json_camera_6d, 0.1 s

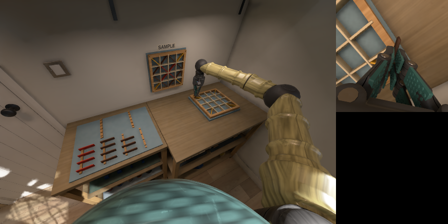R 244 -162 956, 3 74 68, -88 -30 36, 5. Base. Camera 1462, 0 -71 -70
{"arm": {"position": [0.244, -0.162, 0.956], "rotation": [-0.472, 0.607, -0.639, -0.881, -0.301, 0.364], "gripper": 0.005}, "base": [0.000, 0.000, 0.000]}

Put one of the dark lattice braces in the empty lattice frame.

{"arm": {"position": [0.287, -0.181, 0.980], "rotation": [-0.426, 0.632, -0.647, -0.904, -0.266, 0.334], "gripper": 0.000}, "base": [0.000, 0.000, 0.000]}
